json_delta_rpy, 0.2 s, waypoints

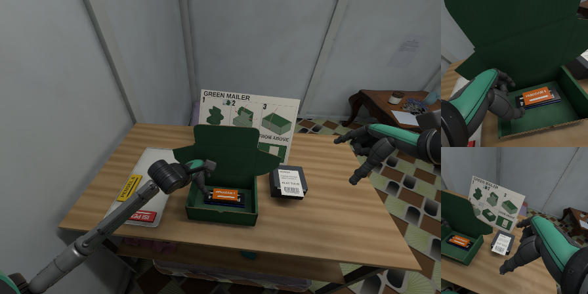R 432 -246 318, 8 42 -90, 100 0 8, 72, tips 15 -12 123, 16 106 124, 6 43 74, -10 40 66, -21 39 60. L 458 101 125, 5 -36 -93, -99 -15 0, 38, tips 15 -11 124, 15 -83 126, 6 -44 74, -10 -40 66, -22 -39 60. Base. Head 7 41. Camera 103 11 636, 72 9 -69, 12 -99 -1

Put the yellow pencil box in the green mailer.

{"right": {"position": {"x": 0.1, "y": -0.2, "z": 0.1}, "grip": 0.74, "thumb": {"thumb_x": -0.2, "thumb_y": 0.3, "thumb_z": 0.1}, "index": {"index_x": 0.2, "index_y": 0.2, "index_z": 0.4}, "middle": {"middle_x": 0.0, "middle_y": 0.0, "middle_z": -0.1}, "ring": {"ring_x": 0.1, "ring_y": -0.2, "ring_z": 0.1}, "little": {"little_x": 0.4, "little_y": -0.1, "little_z": 0.2}}, "left": {"position": {"x": -3.6, "y": 39.0, "z": 0.5}, "rotation": {"roll": 0.5, "pitch": 0.0, "yaw": 9.4}, "thumb": {"thumb_x": 0.1, "thumb_y": 0.4, "thumb_z": 0.0}, "index": {"index_x": 0.0, "index_y": -0.2, "index_z": 0.0}, "middle": {"middle_x": -0.2, "middle_y": 0.2, "middle_z": -0.8}, "ring": {"ring_x": -0.1, "ring_y": -0.2, "ring_z": -0.6}, "little": {"little_x": 0.2, "little_y": -0.1, "little_z": 0.0}}}
